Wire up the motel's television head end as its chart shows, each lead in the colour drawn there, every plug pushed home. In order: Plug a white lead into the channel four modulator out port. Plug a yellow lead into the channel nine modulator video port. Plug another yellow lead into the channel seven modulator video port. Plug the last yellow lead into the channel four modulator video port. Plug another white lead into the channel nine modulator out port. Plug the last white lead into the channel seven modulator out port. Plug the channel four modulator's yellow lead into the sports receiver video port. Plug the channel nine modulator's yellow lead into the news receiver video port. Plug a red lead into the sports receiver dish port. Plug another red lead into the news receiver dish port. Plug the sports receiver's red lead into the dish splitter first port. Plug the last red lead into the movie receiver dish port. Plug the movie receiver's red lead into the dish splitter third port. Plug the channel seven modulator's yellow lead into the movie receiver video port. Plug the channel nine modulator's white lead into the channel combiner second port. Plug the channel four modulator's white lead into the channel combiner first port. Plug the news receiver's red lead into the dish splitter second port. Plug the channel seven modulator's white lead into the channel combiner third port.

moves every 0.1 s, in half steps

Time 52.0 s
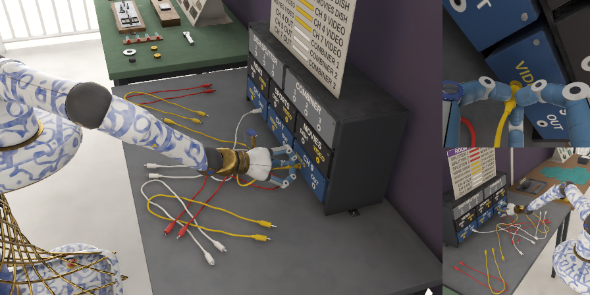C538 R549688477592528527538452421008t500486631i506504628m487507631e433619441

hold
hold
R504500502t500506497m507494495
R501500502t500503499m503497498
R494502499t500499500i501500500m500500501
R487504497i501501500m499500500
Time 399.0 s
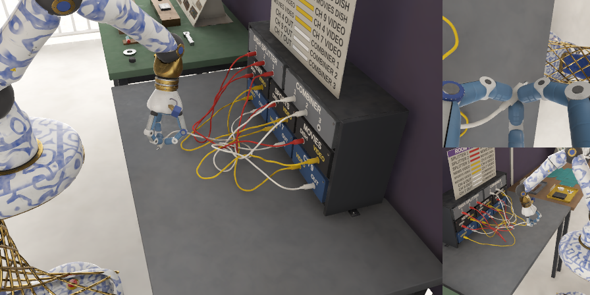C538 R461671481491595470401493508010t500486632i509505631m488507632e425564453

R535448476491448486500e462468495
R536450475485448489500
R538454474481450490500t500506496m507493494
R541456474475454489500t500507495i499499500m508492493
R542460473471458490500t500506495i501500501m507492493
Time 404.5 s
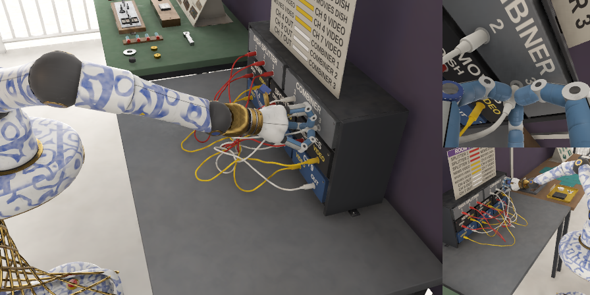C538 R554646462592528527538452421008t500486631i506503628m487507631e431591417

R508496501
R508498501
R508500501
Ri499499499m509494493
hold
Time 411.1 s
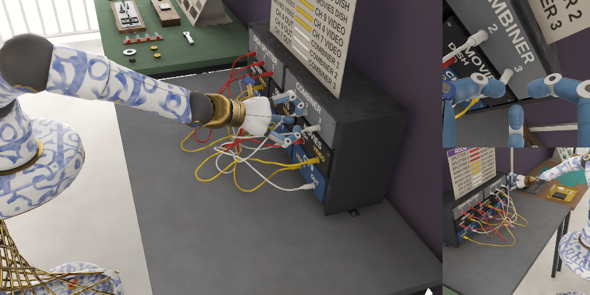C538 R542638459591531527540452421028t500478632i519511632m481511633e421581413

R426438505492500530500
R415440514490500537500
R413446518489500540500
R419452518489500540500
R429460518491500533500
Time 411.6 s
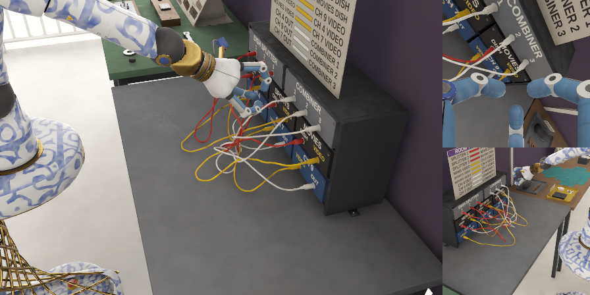C538 R519625462576561522553460425028t500478632i519511632m481511633e402553433

R438466516493500526500
R449474511495498519500
R462482511497498513500
R480490507498500507500
hold
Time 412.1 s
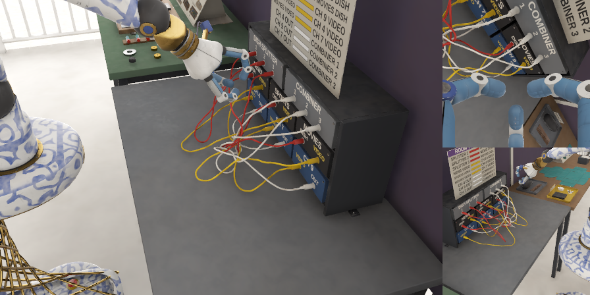C538 R509620465568570520558464427028t500478632i519511632m481511633e392546443

hold
hold
hold
hold
hold
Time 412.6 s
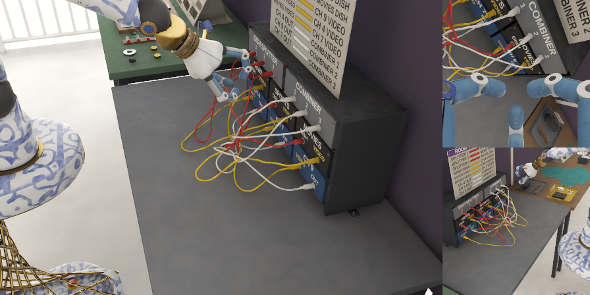C538 R509620465568571520558464427028t500478632i519511632m481511633e392546443

hold
hold
hold
hold
hold
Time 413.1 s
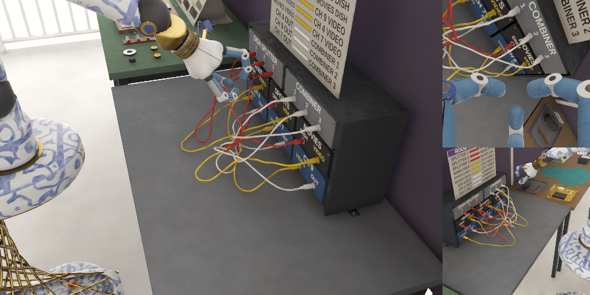C538 R509620465568571520558464427028t500478632i519511632m481511633e392546443

done
